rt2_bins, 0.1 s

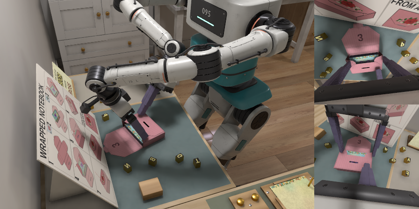R 442 52 48, 56 7 -82, 11 -99 0, 0. L 500 104 45, -41 -5 -91, 13 -99 -1, 123. Base. Camera 787 789 721, -38 -69 -62, -88 48 0

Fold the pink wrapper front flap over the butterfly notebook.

0 127 127 129 128 128 128 255 128 128 128 128 128 128 10 128 128 128
